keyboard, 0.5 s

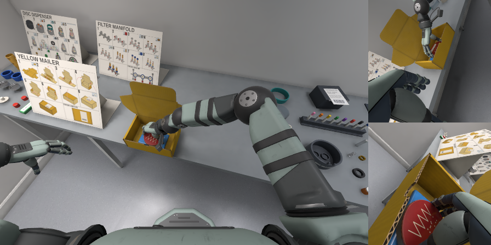R -143 637 358, -4 100 2, -87 -4 49, 81, tips 12 -12 103, 17 89 104, 3 89 105, -11 86 102. L -427 493 188, 0 100 0, -71 1 -70, 81, tips 13 10 103, 18 -89 104, 3 -89 105, -10 -90 102. Base. Head 0 55. Camera 1466, 0 82 57, 100 0 0

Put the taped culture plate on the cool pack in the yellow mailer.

R> thumb 1 -16 -4 index 1 9 -3 middle -1 7 -2 ring -1 7 0 L> x1
